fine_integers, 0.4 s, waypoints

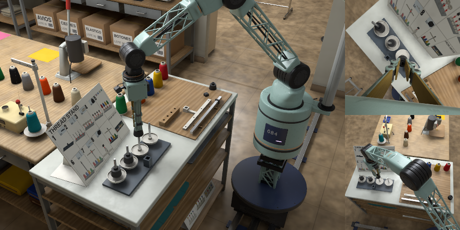R 747 -499 195, 0 0 -100, -69 -73 0, 19. Camera 1784 256 1155, -71 -40 -58, -48 88 0
74732,-49923,19457,-29190,11594,44,1857

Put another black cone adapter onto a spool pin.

74732,-49924,17141,-29189,11597,42,21
